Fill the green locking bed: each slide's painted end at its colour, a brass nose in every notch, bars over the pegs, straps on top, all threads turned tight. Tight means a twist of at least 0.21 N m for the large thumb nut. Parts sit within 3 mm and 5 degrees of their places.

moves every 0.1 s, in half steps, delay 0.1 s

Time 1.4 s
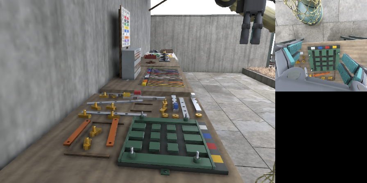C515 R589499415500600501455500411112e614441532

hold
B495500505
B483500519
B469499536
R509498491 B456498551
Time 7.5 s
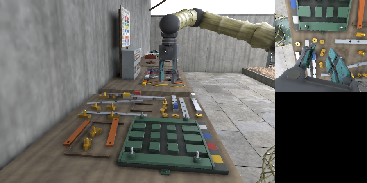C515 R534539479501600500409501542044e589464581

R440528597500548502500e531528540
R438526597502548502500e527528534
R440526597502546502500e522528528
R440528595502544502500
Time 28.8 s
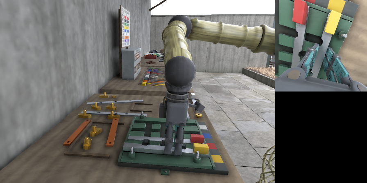C515 R528574388497600501488501401026e550483501

R500504500
R498504500500500498500
hold
hold
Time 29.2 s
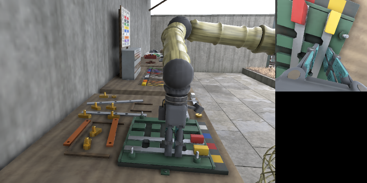C515 R528576388499600501488501401026e550484501

R500500500500500500518
hold
hold
hold
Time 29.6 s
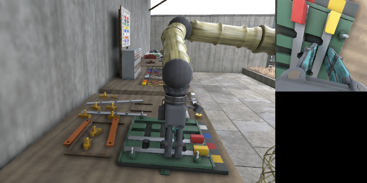C515 R528576388500600500488500401043e550485501

R502490500
R502468502
R504450522500504500500
R510444553500510500500
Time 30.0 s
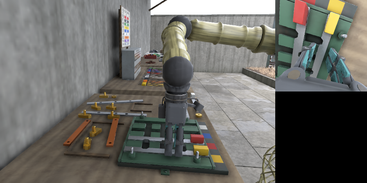C515 R528573389500600500488500401044e550483502

R515454585500520500500
R519474605500528500500
R521490615500534500500
R522498617500538498500e529492612
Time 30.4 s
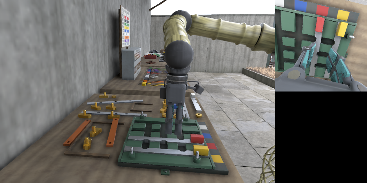C515 R531564405499600500474500403044e554475519

R522500617502540498500e533498610
R522502617502542498500
R522502617502546498500
R522500617500548498500
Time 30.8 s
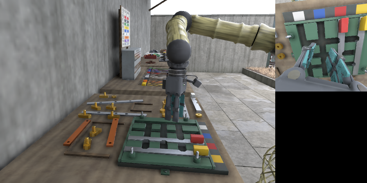C515 R536564430499600500447500415044e561474543

R524500616500548500500
R522500617502548500500e561506603
R522500617502548498500
R522502617500548498500
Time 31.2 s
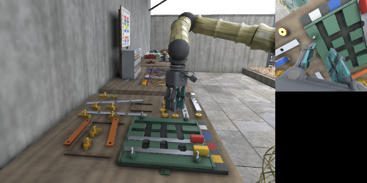C515 R541564455499600500421499439044e574473566

R522500617500546500500
R522500617502544500500
R521500615502544498500e588528589
R521500615502542498500
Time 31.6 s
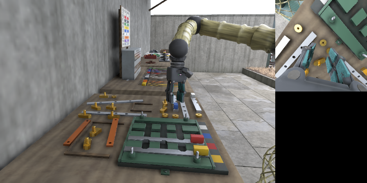C515 R547564484499600500404499474044e597478593

R522502617502540498500
R521502615500536500500
R521510605502530500500
R518522591502524500500
